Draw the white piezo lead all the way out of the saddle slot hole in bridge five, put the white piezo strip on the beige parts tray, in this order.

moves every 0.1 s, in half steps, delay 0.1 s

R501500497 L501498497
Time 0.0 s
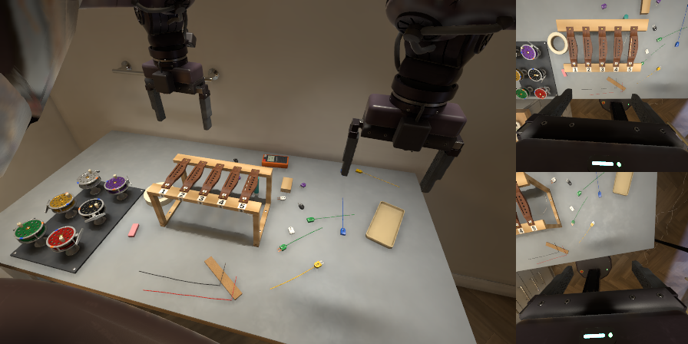C540 R551569326500600500594500467110e570496250 L458571377500600500594500467110e414503314

B501501504
B503504516
R497498499 L496500498 B505508531
B506512545
B508515556
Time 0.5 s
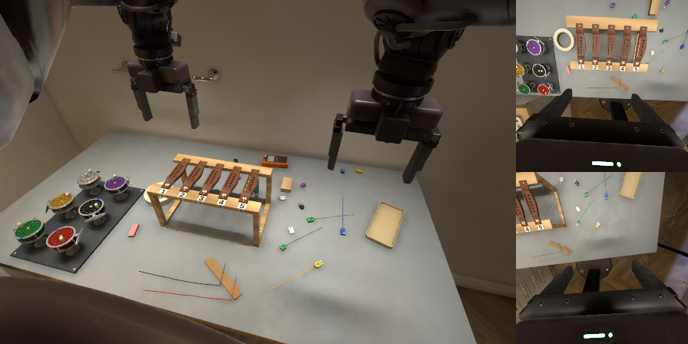C540 R544569332499600500596501473110e568496257 L447571377499600500596501473110e409503313

B510518564
B510519569
B510519569
B509517565
B508515558
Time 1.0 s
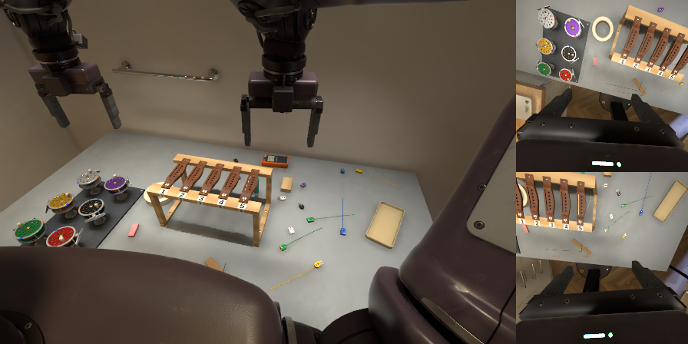C540 R506569354500600500600500498110e550496286 L401571373500600500600500498110e383503302

B507513548
B506509535
B503505521
hold
hold
